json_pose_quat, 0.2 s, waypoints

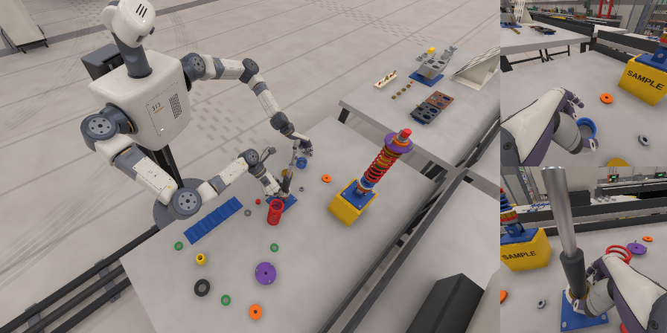R 608 94 108, 46 45 -77, 71 -71 0, 26, tips 15 17 124, 15 72 125, 6 45 65, -10 42 58, -22 41 53. L 609 357 77, 45 -46 -77, -71 -71 0, 46, tips 15 -5 124, 15 -88 125, 6 -43 75, -10 -40 66, -21 -39 60. Base. Camera 721 -455 987, -28 54 -80, 87 49 3
{"right": {"position": [0.608, 0.094, 0.108], "rotation": [0.130, -0.868, -0.361, -0.317], "gripper": 0.026, "thumb": [0.015, 0.017, 0.124], "index": [0.015, 0.072, 0.125], "middle": [0.006, 0.045, 0.065], "ring": [-0.010, 0.042, 0.058], "little": [-0.022, 0.041, 0.053]}, "left": {"position": [0.609, 0.357, 0.077], "rotation": [0.132, 0.868, -0.360, 0.315], "gripper": 0.046, "thumb": [0.015, -0.005, 0.124], "index": [0.015, -0.088, 0.125], "middle": [0.006, -0.043, 0.075], "ring": [-0.010, -0.040, 0.066], "little": [-0.021, -0.039, 0.060]}, "base": [0.000, 0.000, 0.000]}

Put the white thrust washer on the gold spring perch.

{"right": {"position": [0.608, 0.095, 0.109], "gripper": 0.011, "thumb": [0.015, 0.022, 0.123], "index": [0.016, 0.068, 0.125], "middle": [0.006, 0.045, 0.064], "ring": [-0.011, 0.042, 0.057]}, "left": {"position": [0.609, 0.357, 0.076], "gripper": 0.045, "middle": [0.006, -0.043, 0.074]}}
